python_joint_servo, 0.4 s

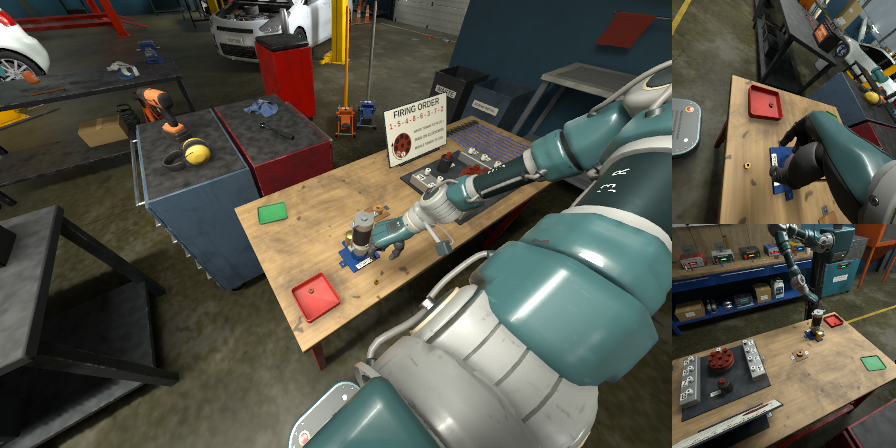R joints 3 115 -55 120 -9 21 69, 296 -363 1001, 0 0 -100, 60 80 0, 21, tips 15 20 125, 16 69 126, 7 43 74, -10 40 66, -22 39 60. Torso joints 833. Base. Head -38 50. Camera 112 -54 1550, 51 -39 -77, -62 -79 0
arm.servo_j([0.056, 2.003, -0.957, 2.091, -0.155, 0.375, 1.205])
arm.gripper.move(0.021)
arm.move_thumb(0.015, 0.020, 0.125)
arm.move_index(0.016, 0.069, 0.126)
arm.move_middle(0.007, 0.043, 0.074)
arm.move_ring(-0.010, 0.040, 0.066)
arm.move_little(-0.022, 0.039, 0.060)
torso.move(0.833)
base.move(0.000, 0.000, 0.000)
head.move(-0.664, 0.874)

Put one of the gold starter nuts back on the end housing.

arm.servo_j([-0.154, 1.742, -0.826, 1.905, -0.400, 0.425, 1.155])
arm.gripper.move(0.015)
arm.move_thumb(0.015, 0.025, 0.125)
arm.move_index(0.016, 0.067, 0.125)
arm.move_middle(0.007, 0.044, 0.074)
arm.move_ring(-0.010, 0.040, 0.067)
arm.move_little(-0.021, 0.039, 0.060)
head.move(-0.661, 0.873)
